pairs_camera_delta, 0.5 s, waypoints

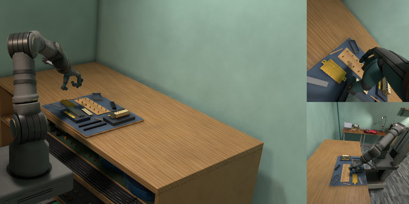R -348 -53 1992, -11 91 40, 73 -19 65, 28, tips 13 11 90, 13 67 91, 5 37 63. Base. Camera 843, 10 -92 -38

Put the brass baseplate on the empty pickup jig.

position x=-29 y=+64 z=+47 rotation rx=+0.9 ry=+0.5 rz=+0.3 grip=+1 thumb thumb_x=+0 thumb_y=+0 thumb_z=+0 index index_x=-1 index_y=+0 index_z=+0 middle middle_x=+0 middle_y=+0 middle_z=+0 | base forward=+0 left=+0 turn_left=+0.0
